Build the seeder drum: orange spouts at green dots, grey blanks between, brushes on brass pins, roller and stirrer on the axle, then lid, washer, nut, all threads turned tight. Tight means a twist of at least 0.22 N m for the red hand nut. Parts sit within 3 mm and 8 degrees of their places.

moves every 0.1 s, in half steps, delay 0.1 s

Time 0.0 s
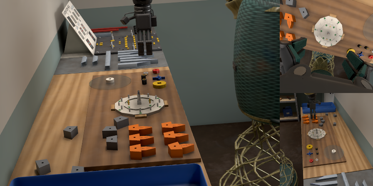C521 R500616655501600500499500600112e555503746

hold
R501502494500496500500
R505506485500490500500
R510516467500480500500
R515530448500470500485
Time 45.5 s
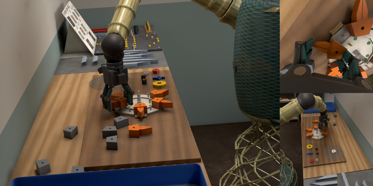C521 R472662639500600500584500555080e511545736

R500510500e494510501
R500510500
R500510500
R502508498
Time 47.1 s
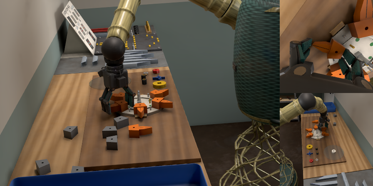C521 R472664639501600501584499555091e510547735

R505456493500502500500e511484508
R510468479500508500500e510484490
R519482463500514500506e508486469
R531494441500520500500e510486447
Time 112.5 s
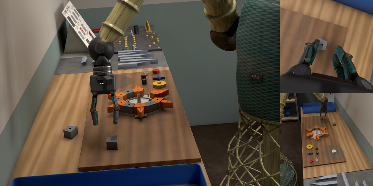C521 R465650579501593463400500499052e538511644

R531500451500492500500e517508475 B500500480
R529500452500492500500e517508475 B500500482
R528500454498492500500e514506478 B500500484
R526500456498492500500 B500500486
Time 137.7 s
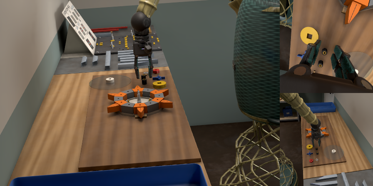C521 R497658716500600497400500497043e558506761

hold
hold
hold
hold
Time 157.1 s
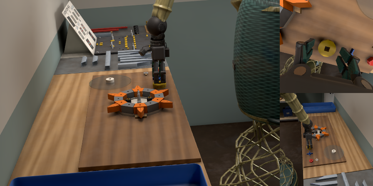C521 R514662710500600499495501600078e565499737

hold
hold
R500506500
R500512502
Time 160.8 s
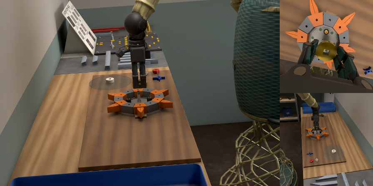C521 R492648658500600500496500600058e559505708

R497508493
hold
hold
hold
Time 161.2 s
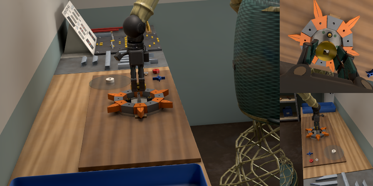C521 R491650656500600500496500600058e558506708

hold
hold
R500498502
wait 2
R502500500
hold
R500500500
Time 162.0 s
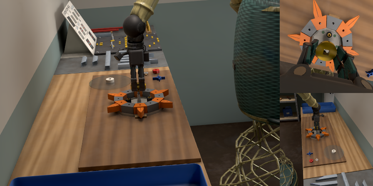C521 R491649657500600500496500600058e558505708

R500504500
R500508500500500502500
R500514498
R502518498
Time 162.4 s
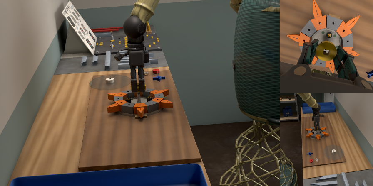C521 R491651657499600500496500600058e558506707

R502528500
R500538500
R500534500
R500522500
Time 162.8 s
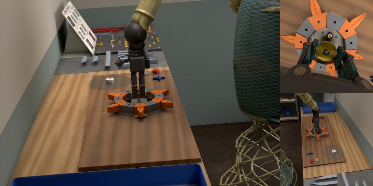C521 R491657656499600500496500600058e555508705

hold
R502502500
R500500500
hold
R500500500
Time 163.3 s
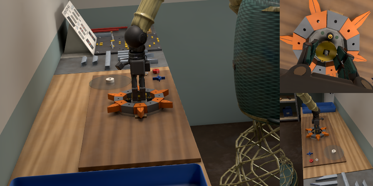C521 R491659656499600500496500600058e553509704

R500504500
R500508500500498500500
R500510500
R500508500
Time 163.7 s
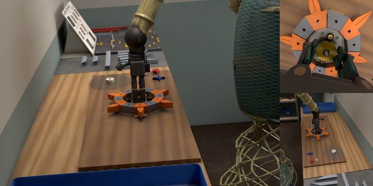C521 R491661656499600500495500600058e553510703

R500508500
R500508498
R500510498
R500510500
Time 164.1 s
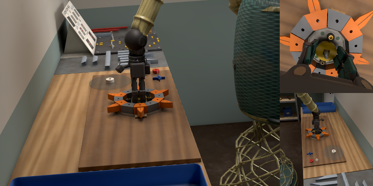C521 R491663656499600500495500600058e552511703

R500510500
R500508500
R500508500e489506506
R500508500e486506512
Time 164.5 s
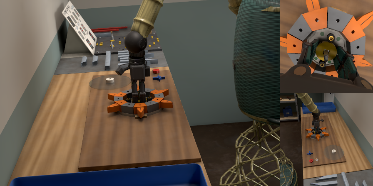C521 R491665656499600500495500600058e551512702

R500506500e490506508
R500502500
hold
hold
R500502500500500500510
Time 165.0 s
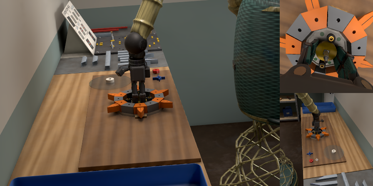C521 R491666656499600500495500600058e549513704

R500502500500500500509
hold
hold
R500492500
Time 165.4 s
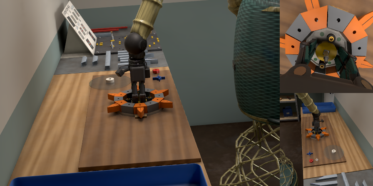C521 R491666656499600500495500600067e548513704

R500480500
R502460502
R503436507
R507424518
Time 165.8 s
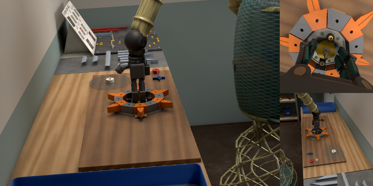C521 R491662657499600500495500600067e551511705

R512430537
R518454560500500500475
R524484583
R528506603500500498500
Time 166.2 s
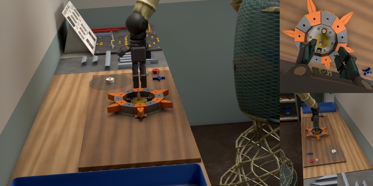C521 R494648664499600500495500600067e560503715

R532518617
R535526624e511488573
R535528622e512492571
R535526622e514494568
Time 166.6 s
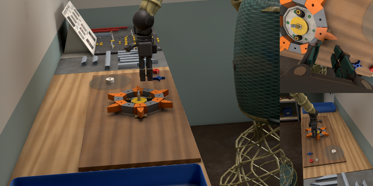C521 R501651688499600499495501600042e564499731

R535526624e517494566
R535526620e515498562
R534526616504500499500e512500557
R527524598e508502546
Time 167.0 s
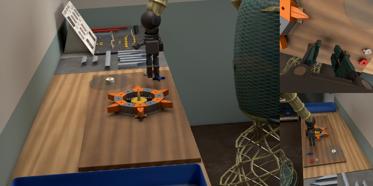C521 R508657715499600498495502600042e567498747

R521522577e505504531
R515518551e501504516
R507510528e499502504
R502504513e496500497
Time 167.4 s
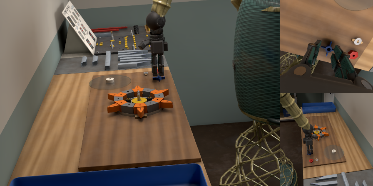C521 R514661732500600499495501600042e568499756

Re497500493
R500500500
hold
hold
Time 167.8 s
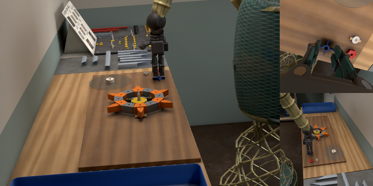C521 R514662733500600500495500600042e568499756

R500506500
R500512500
R500520498
R500526498500498500500
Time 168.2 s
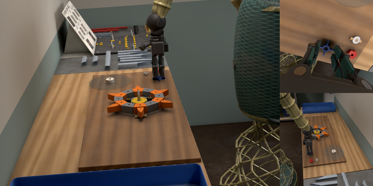C521 R514664733500600500495500600042e565500754

R500522500
R500514500
R502506500
R500502498
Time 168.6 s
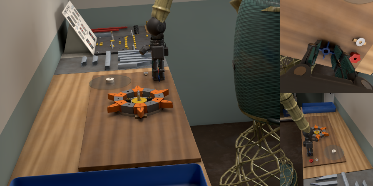C521 R514668733500600500494500600042e562502753

R500500498
R500500500500500500460
R500500500500500500460
R500500500500500500464
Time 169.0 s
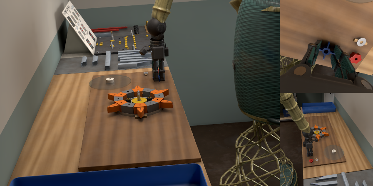C521 R514668733500600500494500600026e562502753

hold
hold
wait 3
R499486496
R497470491
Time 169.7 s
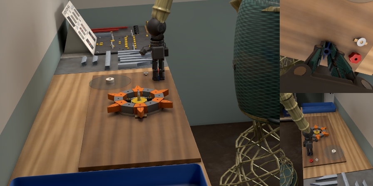C521 R514668733500600500494500600019e563501753

R496444477
R491426460
R481424434
R474436408
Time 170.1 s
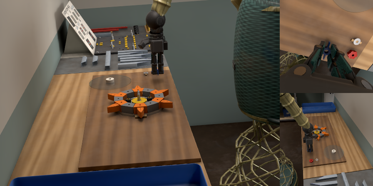C521 R513657729500600500494500600019e571497753

R467460388e492498454
R463482376
R464496372
R464500372
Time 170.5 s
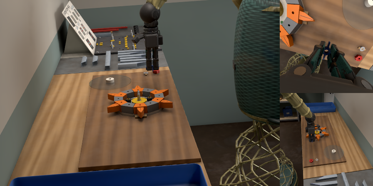C521 R506648706500600501494499600019e571496742

R464500370
R462502371496498499500
R465502378
R467502386e469526436
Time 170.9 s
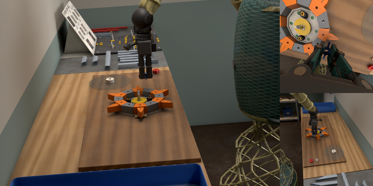C521 R498648679500600501494499600019e563500724

R474502406e475522447
R480502429e481518460
R487506457e486512475
R494510479e490510486
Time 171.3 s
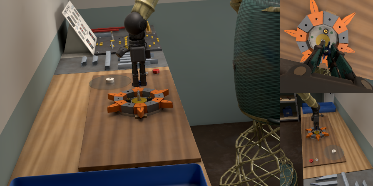C521 R493648659501600500493500600019e558504712

Re495504495
R500502498
R500500500
hold
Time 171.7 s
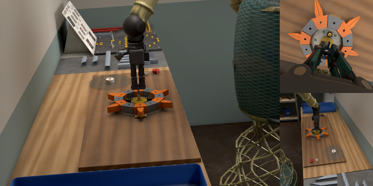C521 R492649656500600500493500600019e557506710

hold
R500504500500498502500
R500508500
R500510500
R500510500
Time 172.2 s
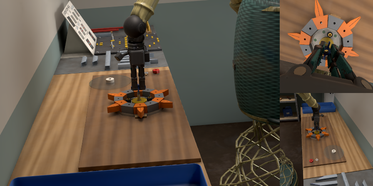C521 R492650656500600500492500600019e556506709

R502510500
R502510500
R500512500
R500512500
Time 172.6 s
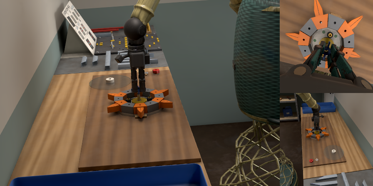C521 R492653656500600500492500600019e555507708

R500510500
R500508500
R500510498
R500510498
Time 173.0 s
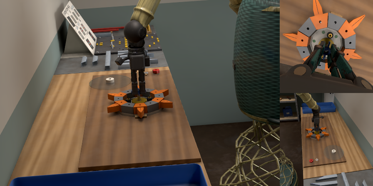C521 R492655657500600500493500600019e554508708

R500512500
R500510500
R502510500
R502510500
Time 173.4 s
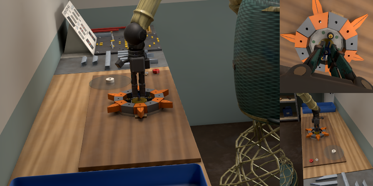C521 R492657656500600500492500600019e553509707

R500512500
R500512500
R500510500
R500510500
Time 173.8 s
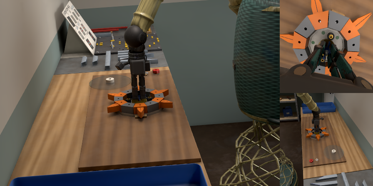C521 R492659656500600499492500600019e552510706

R502510500
R502508500
R500506500
hold
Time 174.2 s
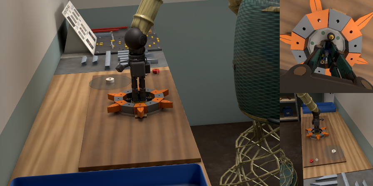C521 R492661656499600500492500600019e551511705

hold
R500500500
hold
hold
hold
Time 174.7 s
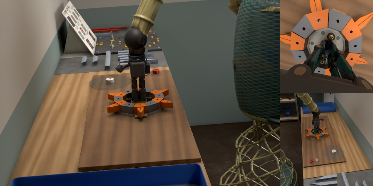C521 R492662656500600500492500600019e551511705

R500500500500500500512
hold
hold
hold
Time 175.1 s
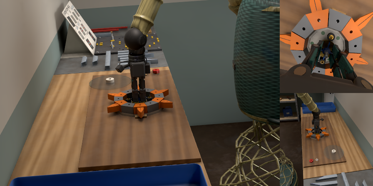C521 R492662656500600500492500600031e551511705

R500496500
R500486500
R500468502
R499442508
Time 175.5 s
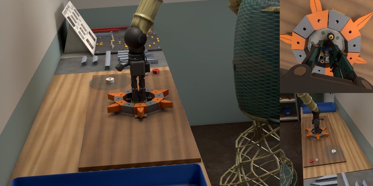C521 R491660656500600500492500600031e551510705

R492432521
R482442542500502500500
R470464564500502498525
R460492586500502498500
